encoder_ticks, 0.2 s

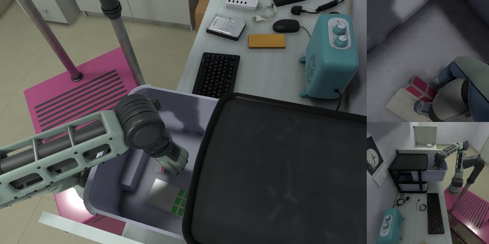R joints -124 -37 -46 124 145 -74 -135, 471 173 239, -28 -29 -91, 65 64 -40, 0, tips 14 31 104, 14 41 103, 5 37 53, -8 36 47, -19 35 43. Camera 758 139 910, -47 15 -87, 47 88 -10
633,1629,1527,3463,3696,1200,510,0,14,31,104,14,41,103,5,37,53,-8,36,47,-19,35,43

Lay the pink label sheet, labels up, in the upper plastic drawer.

637,1627,1533,3469,3686,1212,516,0,14,36,102,15,37,102,5,38,53,-8,36,48,-18,35,43
